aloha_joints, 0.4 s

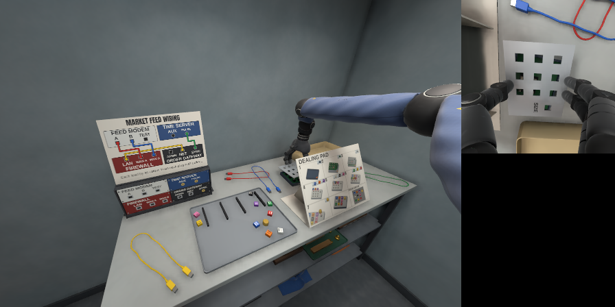R joints 110 25 -122 63 -76 27 93, 979 -291 93, 0 2 -100, 84 55 1, 96, tips 0 -59 177, 15 59 178, -15 59 179. Torso joints 550. Base. Camera 149 5 594, 88 11 -46, 12 -99 0
[1.921, 0.436, -2.133, 1.107, -1.329, 0.472, 1.632, 0.63, 0.000, -0.059, 0.177, 0.015, 0.059, 0.178, -0.015, 0.059, 0.179, 0.550, 0.000, 0.000, 0.000]

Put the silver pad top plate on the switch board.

[1.902, 0.443, -2.178, 1.088, -1.278, 0.471, 1.774, 0.53, 0.000, -0.049, 0.177, 0.015, 0.052, 0.179, -0.015, 0.053, 0.179, 0.550, 0.000, 0.000, 0.000]
